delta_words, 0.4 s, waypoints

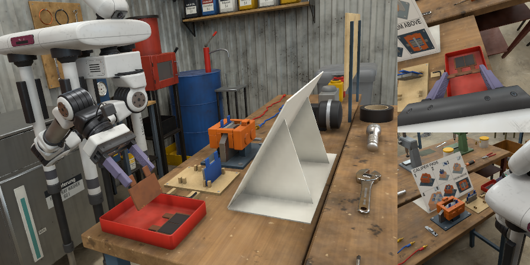R -168 278 681, 62 71 -34, -48 -1 -88, 71. Base. Camera 400, -3 28 96, 99 11 0

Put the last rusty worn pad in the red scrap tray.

R left 6 down 53 away 3 tipaway 1 tipleft 1 close 10 B500500500
